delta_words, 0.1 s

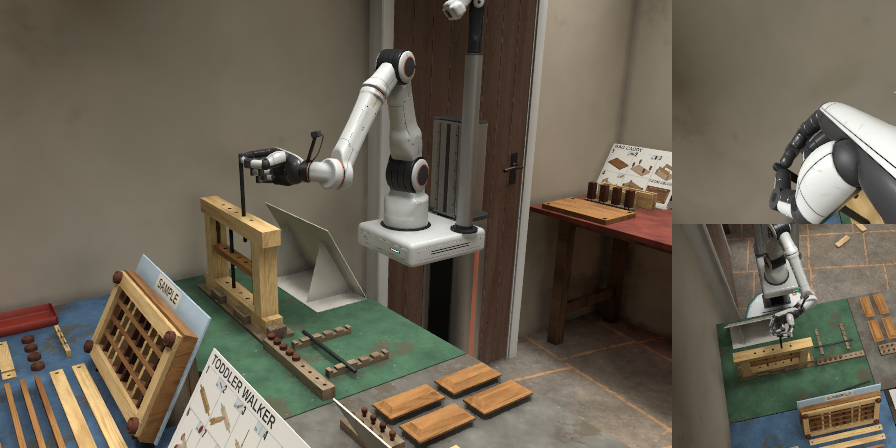R -284 341 1787, -97 -3 -26, -26 -1 97, 0, tips 24 53 155, 26 79 157, 9 64 89, -15 61 79, -31 59 72. Base. Camera 1595, 0 29 96, 100 0 0

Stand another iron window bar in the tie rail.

R down 39 away 1 tipaway 0t501504498i501496498m500500500r500501500l501500501 B500500500
